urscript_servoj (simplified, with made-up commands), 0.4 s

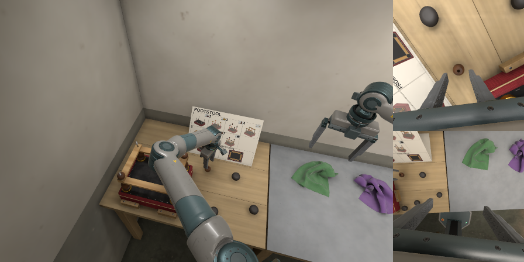R joints 113 9 -90 80 -68 97 -108, 603 32 516, 0 0 -100, 0 -100 0, 128. L joints 76 58 -102 79 -93 65 -78, 615 499 83, -1 0 -100, -98 19 1, 53. Torso joints 840. Base. Camera -44 301 1176, 59 25 -76, 42 -91 3
right: servoj([1.9728, 0.1635, -1.5734, 1.3936, -1.1920, 1.6986, -1.8870])
right: rq_move(0)
left: servoj([1.3317, 1.0055, -1.7840, 1.3755, -1.6215, 1.1421, -1.3698])
left: rq_move(149)
set_torso([0.840])
set_base([0.000, 0.000, 0.0000])

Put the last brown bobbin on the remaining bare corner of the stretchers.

left: servoj([1.2814, 0.9835, -1.7848, 1.3361, -1.6330, 1.0876, -1.3794])
set_base([0.000, 0.000, -0.0002])
